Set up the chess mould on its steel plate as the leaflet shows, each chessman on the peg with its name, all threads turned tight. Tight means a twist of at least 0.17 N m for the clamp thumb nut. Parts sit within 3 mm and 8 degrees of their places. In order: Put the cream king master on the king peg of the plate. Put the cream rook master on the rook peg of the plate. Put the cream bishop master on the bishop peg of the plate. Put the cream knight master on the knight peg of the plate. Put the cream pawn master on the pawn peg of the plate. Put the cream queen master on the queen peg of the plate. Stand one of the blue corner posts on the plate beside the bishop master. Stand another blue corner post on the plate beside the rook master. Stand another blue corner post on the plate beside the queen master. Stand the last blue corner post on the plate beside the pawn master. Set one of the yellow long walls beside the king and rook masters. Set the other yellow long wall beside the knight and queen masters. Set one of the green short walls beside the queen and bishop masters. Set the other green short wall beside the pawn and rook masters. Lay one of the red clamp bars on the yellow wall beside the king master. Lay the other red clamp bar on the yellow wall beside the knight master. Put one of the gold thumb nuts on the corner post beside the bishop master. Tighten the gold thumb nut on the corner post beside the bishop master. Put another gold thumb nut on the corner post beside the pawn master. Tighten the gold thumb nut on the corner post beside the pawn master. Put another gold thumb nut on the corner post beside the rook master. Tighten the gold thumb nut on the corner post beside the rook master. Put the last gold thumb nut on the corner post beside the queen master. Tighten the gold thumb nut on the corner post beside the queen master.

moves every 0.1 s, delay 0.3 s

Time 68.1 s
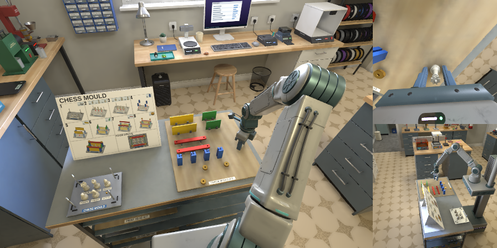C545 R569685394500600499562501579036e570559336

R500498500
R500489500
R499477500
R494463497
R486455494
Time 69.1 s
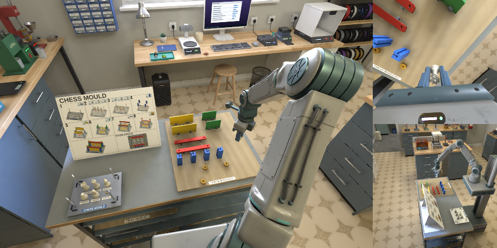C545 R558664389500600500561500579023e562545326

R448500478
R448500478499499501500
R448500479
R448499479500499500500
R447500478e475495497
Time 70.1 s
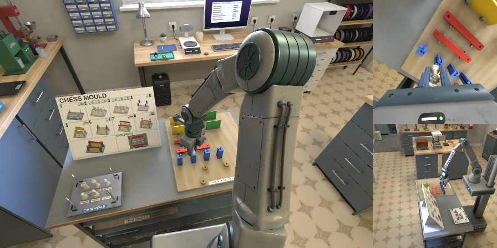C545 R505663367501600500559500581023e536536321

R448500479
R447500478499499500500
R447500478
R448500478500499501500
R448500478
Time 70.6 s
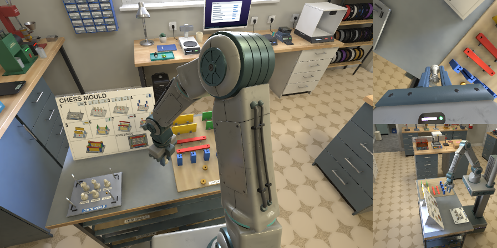C545 R476663356501600500558500582023e520536320

R448499478500499500500
R448499479500499500500
R448500479500499500500
R448501478500499500500e471515500
R450506479e470518501
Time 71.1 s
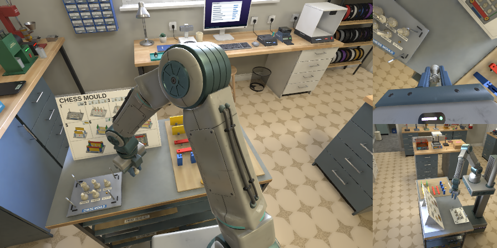C545 R448663344501600499556500583023e504540319

R456513482500499501500
R469524487500499501500
R484532493
R494529498
R498520500
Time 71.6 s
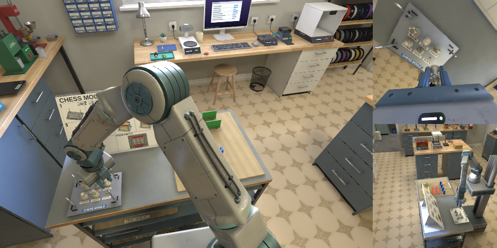C545 R423667333501600499555500583023e488548319

R500510500
R501504500
hold
hold
R501503500
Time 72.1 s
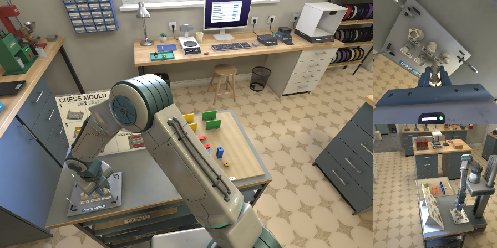C545 R420678332501600500555500584023e479556321

R501507499
R501508499
R501507500
R501506500
R501507500
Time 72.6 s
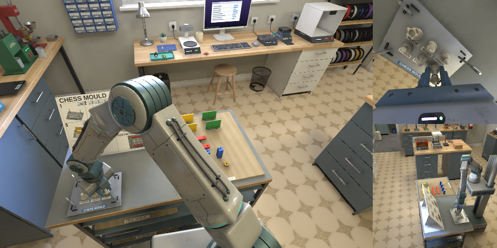C545 R420681332501600499555500584023e479557321

R501505500
hold
hold
R501501500
R501500500500499500510
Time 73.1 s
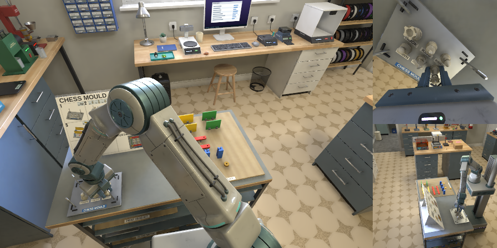C545 R420683332500600500555500584023e477558322

R501500499500499500508
R500497500
R500488500
R500477500
R500466500
R502459500500501500500
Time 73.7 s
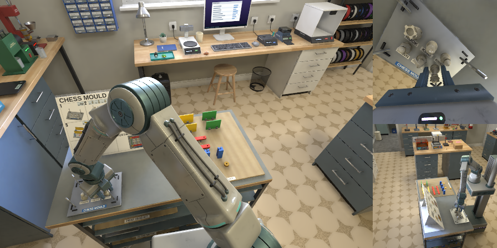C545 R420682332501600500554500584031e478558321

R511457504500502500500
R523461508500504500505
R536474514500507500500
R545489518500509500500
R549498519499509500500
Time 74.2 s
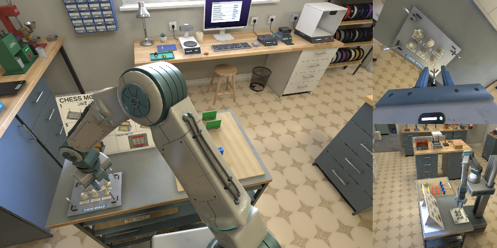C545 R425661334500600500557500582031e490545316

R550500519499509500500
R551500520500509499500
R550500519500509499500
R549500519500510500500
R550500520500510500500
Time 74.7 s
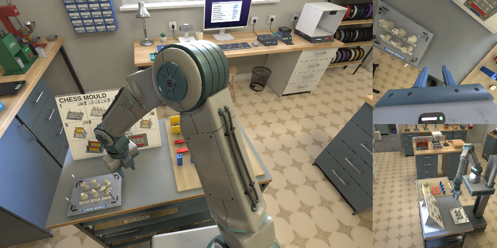C545 R450658344500600500570500572036e505536315

R550499520500509500500
R550499519500509499500
R550500519500509499500e524496501
R550500519500509500500
R550500519500509500500
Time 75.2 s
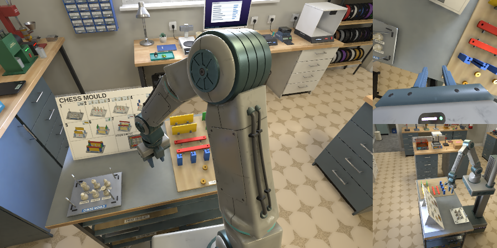C545 R474658353500600500580501560036e516533313

R550500519500510500500
R550500519500510500500
R550500520500509499500
R550500519500509499500
R549500519500509500500
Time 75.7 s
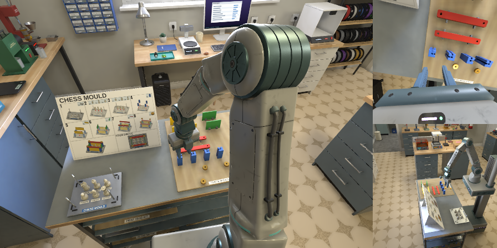C545 R501658363499600499590501544036e528532314

R550500519500509500500
R549501519500509500500
R543506516500508500500
R535511513500507499500
R521515508
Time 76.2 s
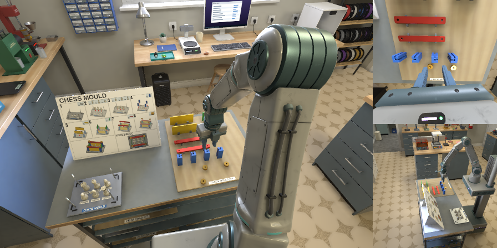C545 R530658374499600499596501527036e541534317

R507515503
R500510500
hold
R500500500
hold
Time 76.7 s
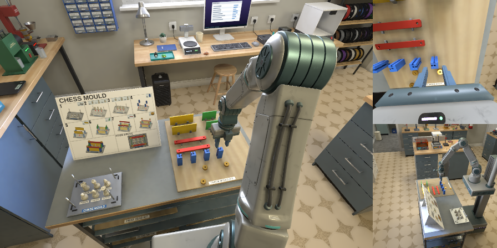C545 R540664378500600499598500521036e545538322

R500501500
R500508499500501500500
R499516499
R499522500
R500522500
R501518500
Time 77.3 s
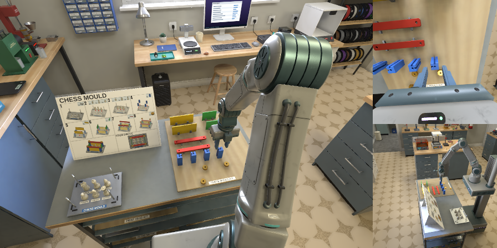C545 R540667378500600499598500520036e545538323

R500512500
R500506500
hold
hold
hold
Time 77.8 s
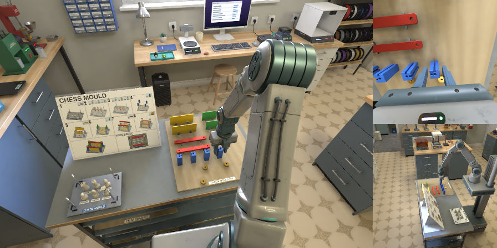C545 R540676378500600499598500520036e545544330

R500500500500500500464
hold
hold
hold
R500494500
R500485500
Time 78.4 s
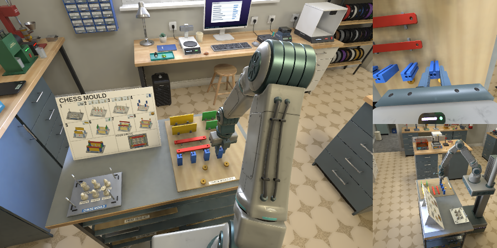C545 R540676378500600499598500520021e545544330

R497474499500499500500
R493462498500497500500
R482460495500493500500
R468465491500488500500
R456476489500484500500
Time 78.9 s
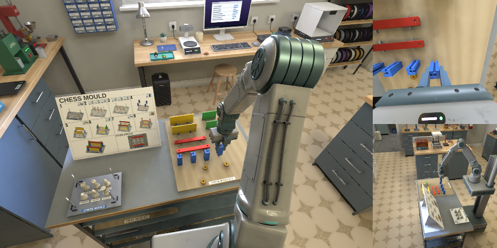C545 R539668377500600499598500521021e545540326

R450486488500481500500
R450493488499480500500e488497496
R450496488499480500500
R450496488500481501500
R449495487500481501500
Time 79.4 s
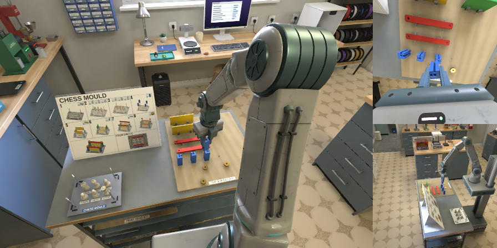C545 R517654372501600500587500550021e536532314

R449495487500480500500
R449495488500480500500
R449495488500481500500
R450495488500481500500
R450495487500480500500
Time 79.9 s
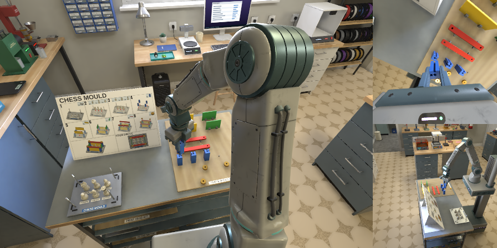C545 R489652365501600500563500578021e528532315

R450495487500480501500
R449495488500481501500
R450496488499481500500
R450495488500480500500
R450495487500480500500
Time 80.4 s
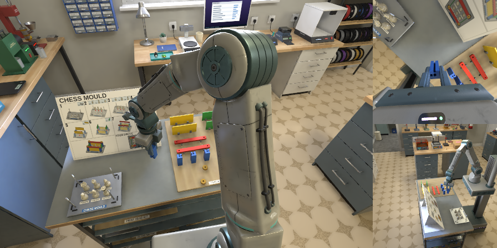C545 R462649359500600500531500595021e518535318

R450495487500481500500
R450496487500481500500
R454499489500482501500e476518512
R462506490500485501500
R475513494500490501500
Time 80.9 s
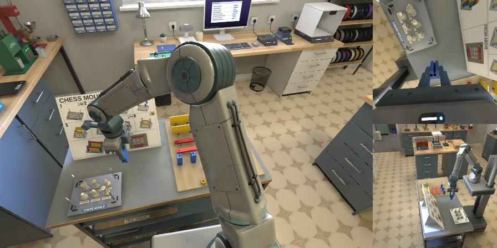C545 R435646352501600499495501600021e504542323

R488517497
R497513500
R501506500500500500500
R501501500
hold
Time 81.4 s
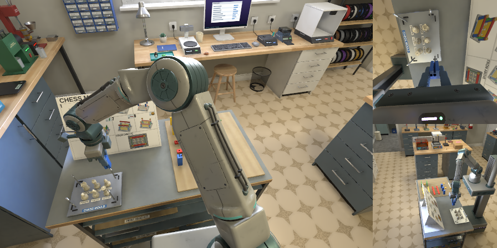C545 R424652349501600499479501598021e497549327

hold
R501503500
R502507500500500499500
R501509500
R500510500
R500517500
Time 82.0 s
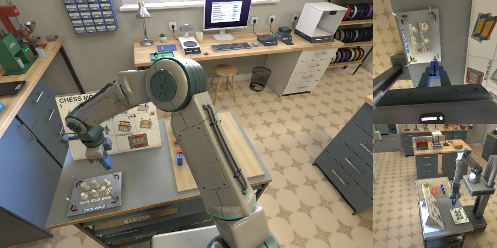C545 R424654349501600499479501598021e496550328

R501523500
R501527500
R501528500
R501526500
R501523500
